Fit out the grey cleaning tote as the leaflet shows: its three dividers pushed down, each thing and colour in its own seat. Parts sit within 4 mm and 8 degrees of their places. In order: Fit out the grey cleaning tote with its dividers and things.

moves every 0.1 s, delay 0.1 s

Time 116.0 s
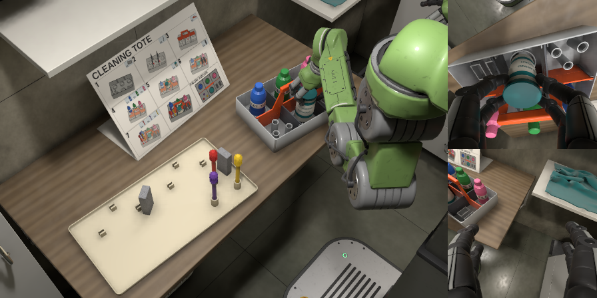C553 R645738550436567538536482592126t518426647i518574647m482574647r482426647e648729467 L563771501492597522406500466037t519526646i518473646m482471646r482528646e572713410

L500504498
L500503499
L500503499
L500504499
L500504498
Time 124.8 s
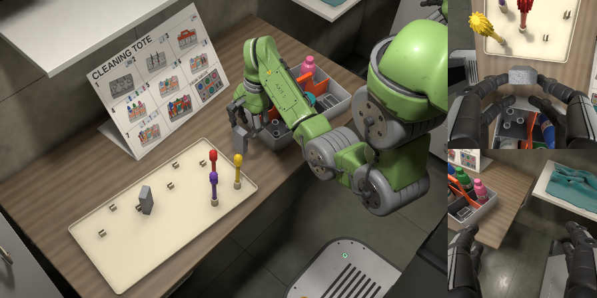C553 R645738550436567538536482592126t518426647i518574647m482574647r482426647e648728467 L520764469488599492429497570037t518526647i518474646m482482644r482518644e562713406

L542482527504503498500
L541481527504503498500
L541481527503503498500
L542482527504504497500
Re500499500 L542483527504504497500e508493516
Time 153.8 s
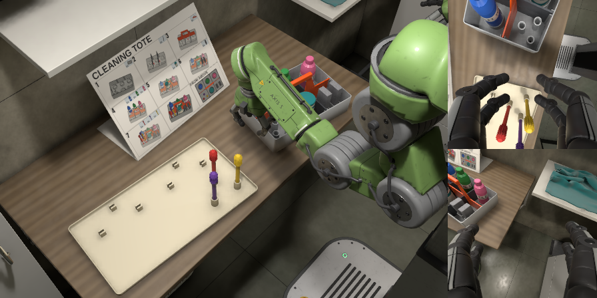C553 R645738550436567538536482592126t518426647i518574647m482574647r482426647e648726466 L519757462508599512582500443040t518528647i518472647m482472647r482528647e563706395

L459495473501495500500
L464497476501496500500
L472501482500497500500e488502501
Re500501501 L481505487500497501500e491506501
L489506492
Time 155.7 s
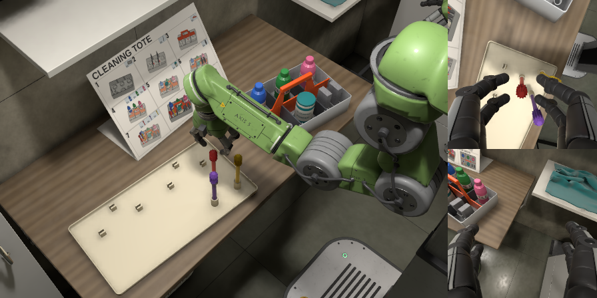C553 R645738550436567538536482592126t518426647i518574647m482574647r482426647e648725466 L496759448509599515587500451040t518528647i518472647m482472647r482528647e554706395

L500517498
L501514499501500501500
L501509499
L501505499
hold
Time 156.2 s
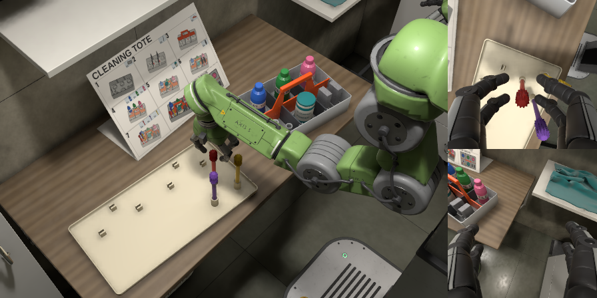C553 R645738550436567538536482592126t518426647i518574647m482574647r482426647e648725466 L496766447508598515587500451040t518528647i518472647m482472647r482528647e555709395

hold
Lt500497500i500503500m500503500r500497500
Lt500491500i500509500m500509500r500492500
Lt500487500i500512500m500512500r500488500
Lt500487500i500512500m500512500r500488500
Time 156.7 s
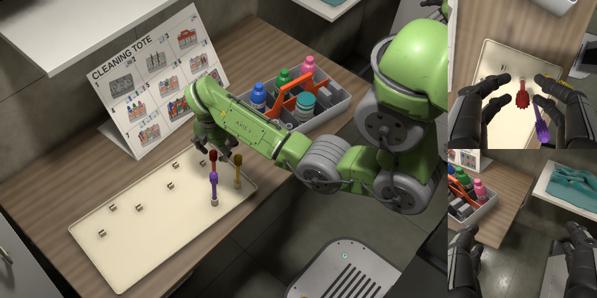C553 R645738550436567538536482592126t518426647i518574647m482574647r482426647e648725466 L496766448508598515587501451025t518520647i518479647m482479647r482522647e555709395

Lt500494500i500505500m500506500r500493500
Lt500496500i500506500r500498500
Lt500497499i500504499m500506498r500495498
Lt500495498i500507497m500509496r500492497
hold
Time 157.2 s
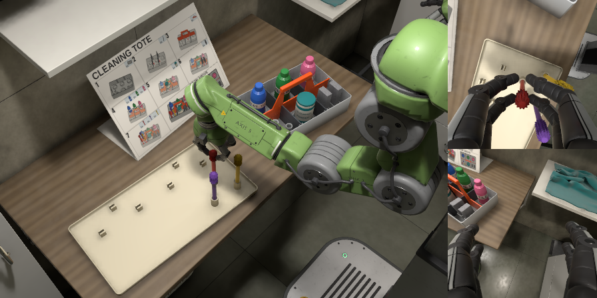C553 R645738550436567538536482592126t518426647i518574647m482574647r482426647e648725466 L496766448508598515587501451006t518510646i518489646m482484647r482517647e555709395

Li500503498r500492497
L500498498t500500499
L500492498
L500485499
L500479499
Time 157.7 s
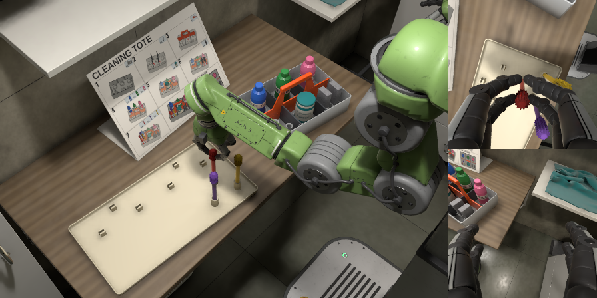C553 R645738550436567538536482592126t518426647i518574647m482574647r482426647e648725466 L496763447508598516587501451001t518509644i518492644m482484646r482516647e555708395

L501477499
L504477501500499500500
L509479506500497499500
L517483513500493499500
L526487520500490500500e510498501
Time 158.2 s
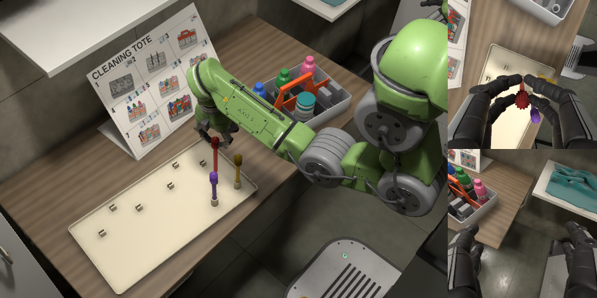C553 R645738550436567538536482592126t518426647i518574647m482574647r482426647e648725466 L500752450507598516590501456001t518509644i518492644m482484646r482516647e556703395

Re500500501 L534489526500488500500e513503501
Re500498500 L539490530500486499500e512504503
L541490532500484499500e511501504
L541491532500484499500e510499505
Re500499500 L540491532501484500500e508502508
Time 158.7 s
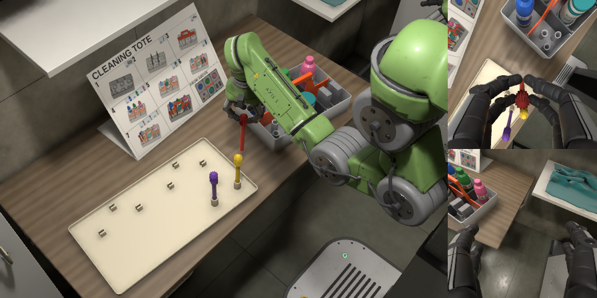C553 R645738550436567538536482592126t518426647i518574647m482574647r482426647e647725466 L519747467503599516598501481001t518509644i518492644m482484646r482516647e563704397

L540492531501484500500e507501510
L538496529501486499500e506498511
L533500526501487499500e505498511
L525506519501490499500
L518512513501493499500
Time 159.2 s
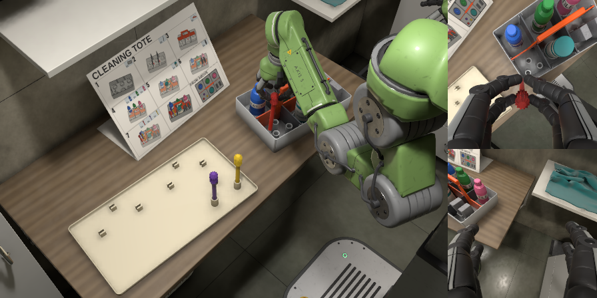C553 R645738550436567538536482592126t518426647i518574647m482574647r482426647e647724465 L537746483498599517600501506001t518509644i518492644m482484646r482516647e566704402

L509515505
L502514500500499500500
L499509498
hold
hold
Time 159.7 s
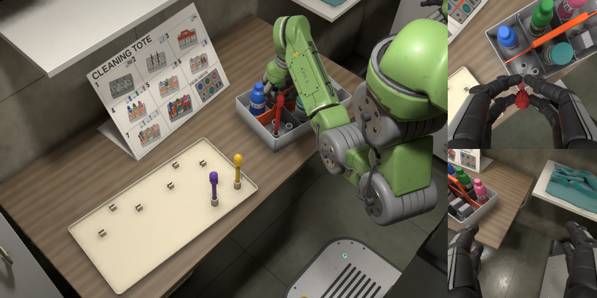C553 R645738550436567538536482592126t518426647i518574647m482574647r482426647e647724465 L540752484498599517600500509001t518509644i518492644m482484646r482516647e566706403

hold
hold
hold
L500499498
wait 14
L500500498501500500500
L500501497501500499500
L499503497
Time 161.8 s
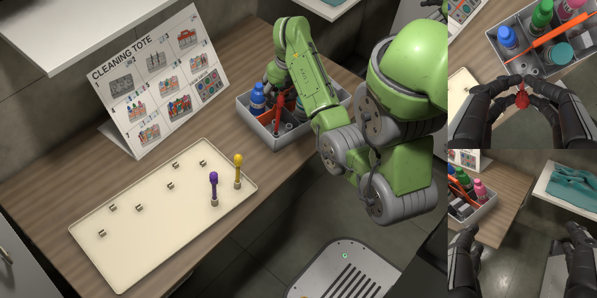C553 R645738550436567538536482592126t518426647i518574647m482574647r482426647e647724465 L540752484499598518600500509001t518509644i518492644m482484646r482516647e566706402

L499503498
L500503499
L500503499
L500504499
L500505498
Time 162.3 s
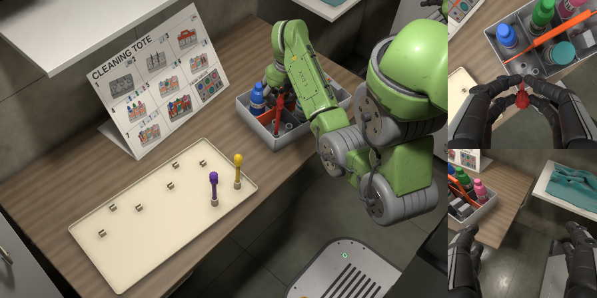C553 R645738550436567538536482592126t518426647i518574647m482574647r482426647e647724465 L539754484499598518600499509001t518509644i518492644m482484646r482516647e566707402

L501505498
L500505498
L500505499
L500505499
L500505499
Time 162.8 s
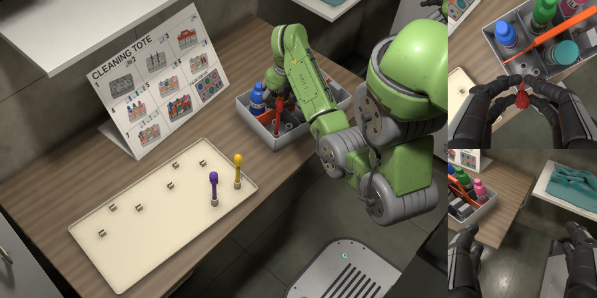C553 R645738550436567538536482592126t518426647i518574647m482574647r482426647e647724465 L539757484499598517600499509001t518509644i518492644m482484646r482516647e566708402

L500505498
L500505498
L500504498
L500504499
L500505499
